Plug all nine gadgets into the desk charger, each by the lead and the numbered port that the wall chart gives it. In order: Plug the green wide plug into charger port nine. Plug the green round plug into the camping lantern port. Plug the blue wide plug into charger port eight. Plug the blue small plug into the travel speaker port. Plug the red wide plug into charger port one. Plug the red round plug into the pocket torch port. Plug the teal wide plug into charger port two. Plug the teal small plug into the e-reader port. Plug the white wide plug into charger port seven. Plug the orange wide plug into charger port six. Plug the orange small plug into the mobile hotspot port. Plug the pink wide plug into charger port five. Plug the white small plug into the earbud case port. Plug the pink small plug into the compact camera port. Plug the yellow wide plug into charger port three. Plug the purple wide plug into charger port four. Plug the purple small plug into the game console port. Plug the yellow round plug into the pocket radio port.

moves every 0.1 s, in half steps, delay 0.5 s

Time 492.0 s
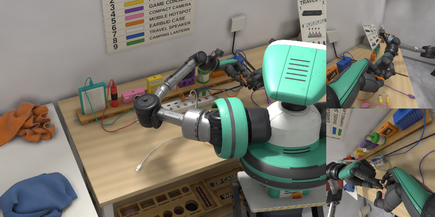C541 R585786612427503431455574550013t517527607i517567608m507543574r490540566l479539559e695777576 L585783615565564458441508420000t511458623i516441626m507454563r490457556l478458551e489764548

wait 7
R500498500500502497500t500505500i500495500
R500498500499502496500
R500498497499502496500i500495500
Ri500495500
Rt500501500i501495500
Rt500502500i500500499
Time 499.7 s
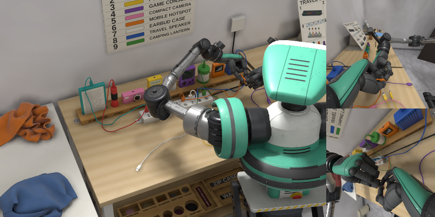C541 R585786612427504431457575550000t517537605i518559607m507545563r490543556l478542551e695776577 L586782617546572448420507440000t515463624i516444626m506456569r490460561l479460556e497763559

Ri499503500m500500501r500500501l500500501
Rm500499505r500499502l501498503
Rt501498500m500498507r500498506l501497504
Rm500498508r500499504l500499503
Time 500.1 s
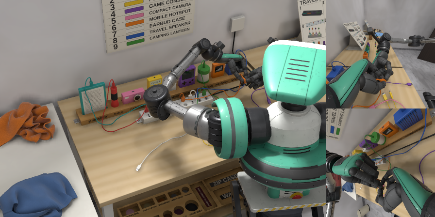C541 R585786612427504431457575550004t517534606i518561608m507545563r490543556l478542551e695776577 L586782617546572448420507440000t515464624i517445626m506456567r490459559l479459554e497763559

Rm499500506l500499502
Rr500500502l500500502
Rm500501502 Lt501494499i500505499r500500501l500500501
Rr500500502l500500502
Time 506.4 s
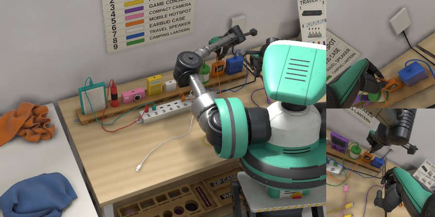C541 R596782624500600500489500599010t518529606i517565608m506544574r490540566l479539559e683746589 L567791668494600507544509411000t516463625i516444626m506456567r490458559l479459554e523739577

L499512499499498501500t501492497i501509497m500500499
L499512499t501490497i501510497m500500498r500499499l500499499
Lt502489497i502511496r500499498
Lt502488496i502513495m500500498l500499498
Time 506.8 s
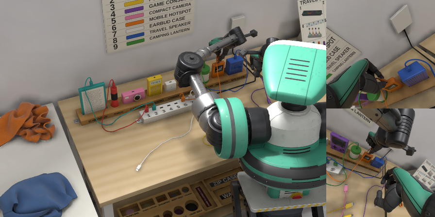C541 R596782624500600500489500599010t518529606i517565608m506544574r490540566l479539559e683746589 L567792668494600507546509412000t516463624i516444626m506456566r490458559l478459553e524740577

Lt502487495i502514494
Lt502486495i503515494r500499499
Lm500499499
Lt502484494i503517493
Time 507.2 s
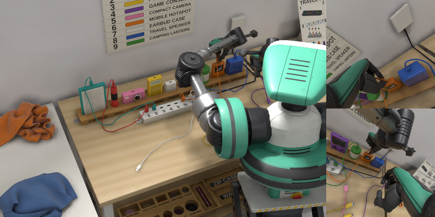C541 R596782623500600500489500599010t518529606i517565608m506544574r490540566l479539559e683746589 L567793668493599507547510412000t515462624i516444626m506456565r490458558l478459553e525740577

L499510499500500497500t503479491i504523490
L499512499502500496500t503478491
L497514500502496496500
L499516499500494497500
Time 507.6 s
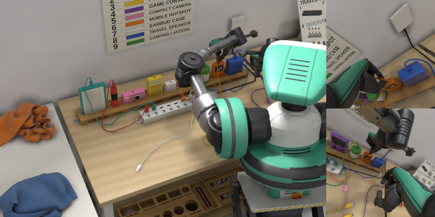C541 R596782623500600500489500599010t518529606i517565608m506544574r490540566l479539559e683746589 L567793668493600507547510412000t515462624i516445626m506455564r490457556l478458551e525740577

L500518500500492500500
L500520500499494501500
hold
L497520500497498500500
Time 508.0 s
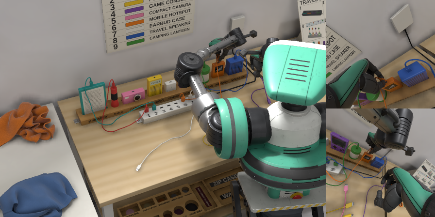C541 R596782623500600500489500599010t518529606i517565608m506544574r490540566l479539559e683746589 L567793668495600509548510413000t515461624i516444626m506455563r490457556l478458551e524740577

hold
hold
L499514499
L499510499497502500500
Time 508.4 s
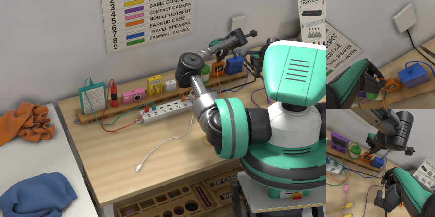C541 R596782623500600500489500599010t518529606i517565608m506544574r490540566l479539559e683746589 L567793668495599509551511415000t515461623i516444626m506455563r490457556l478458551e525741577

L497508497497508500500
L497508497497514500500
hold
L499512499
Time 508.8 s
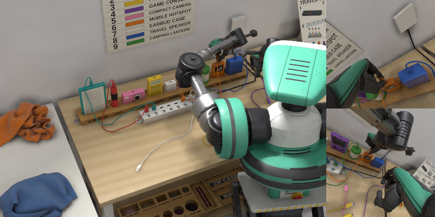C541 R596782623500600500489500599010t518529606i517565608m506544574r490540566l479539559e683746589 L567793668495599509552511415000t515461623i516444626m506455563r490457556l478458551e525741577

L499514499
L499516499
L499518499
L499520499
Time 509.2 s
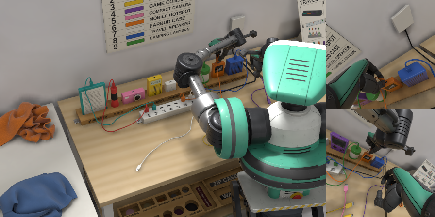C541 R596782623500600500489500599010t518529606i517565608m506544574r490540566l479539559e683746589 L567793668495600509547510412000t515461623i516444626m506455563r490457556l478458551e524740577

hold
hold
hold
L497512500
L497506500
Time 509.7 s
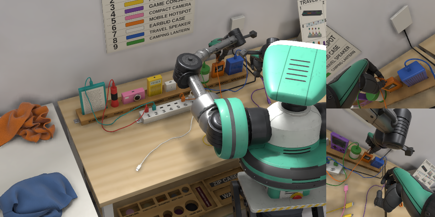C541 R596781623500600500489500599010t518529606i517565608m506544574r490540566l479539559e683746589 L567793668495599509546510412000t515461623i516444626m506455563r490457556l478458551e523741577

L499500499
L499494499t504480492i505525489e497492497
L497494500e496492496
L496494498t502486495i503518493e497492497
Lt502491498i502512496r499500499
L499500499t502491497
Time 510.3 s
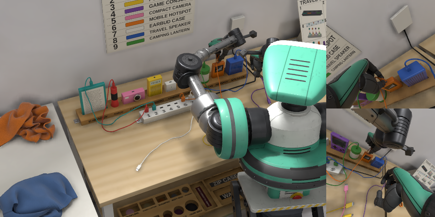C541 R596782623500600500489500599010t518529606i517565608m506544574r490540566l479539559e683746589 L567793668495600509546510412000t515461623i516444626m506455563r490457556l478458551e523741577

R500502500 L500508500
L500510500
L500510500
L500512500t502487496i503514495
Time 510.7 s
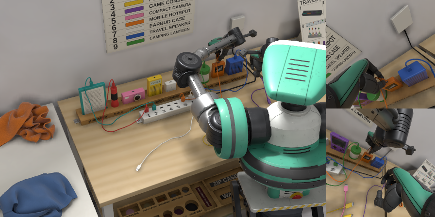C541 R596782624500600500489500599010t518529606i517565608m506544574r490540566l479539559e683746589 L566792668495600508546509412000t515462624i516445626m506455563r490457556l478458551e523740577

L500514500t502485495i503516493
L499518499t502483494i503519492
L499518499t503481493i503521491
L497518500t503479492i504523490
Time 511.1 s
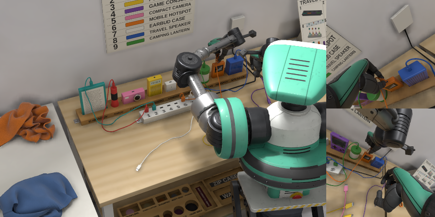C541 R596782624500600500489500599010t518529606i517565608m506544574r490540566l479539559e683746589 L566793668495600508546509412000t515463624i516445626m506455563r489457556l478458551e523740576

L497520500t503479491i504524489
hold
L496518498i504524489
hold
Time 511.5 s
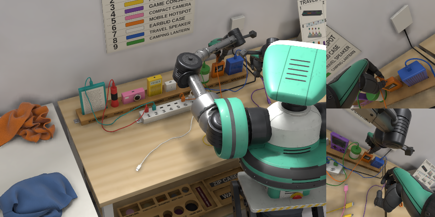C541 R596782623500600500489500599010t518529606i517565608m506544574r490540566l479539559e683746589 L566793668495600509546510412000t515462624i517445626m506455563r489457556l478458551e523740577

hold
hold
L496510498t503482493i503523490
L496502498t503484494i503521491
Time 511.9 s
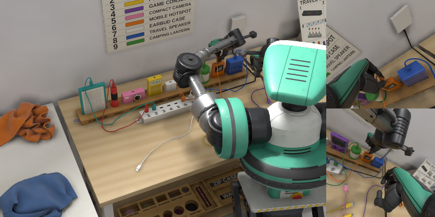C541 R596782623500600500489500599010t518529606i517565608m506544574r490540566l479539559e683746589 L567793668496599509546510412000t515461623i518445626m506455563r489457556l478458551e523740577

L497494500t503485495i503519492
L499484499t503486495i503518493
L500472500t502489496i500515494
L501466499t503494498i496510496
